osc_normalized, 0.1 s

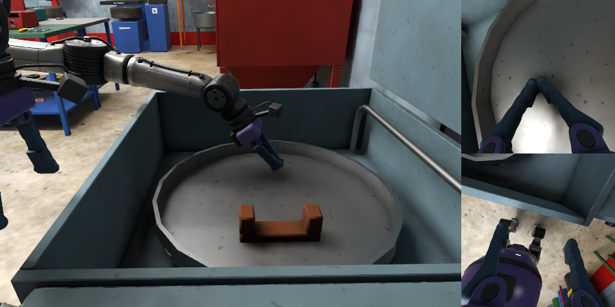R 438 -80 962, 0 0 -100, 0 -100 0, 100. L 793 269 800, 60 -10 -80, -15 -99 0, 0. Camera 687 -405 1169, 0 89 -45, 100 -1 -1

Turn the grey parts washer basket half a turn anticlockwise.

[0.000, 0.000, 0.000, 0.000, 0.000, 0.000, -1.00, 0.004, 0.001, -0.041, 0.000, 0.000, 0.000, 1.00]
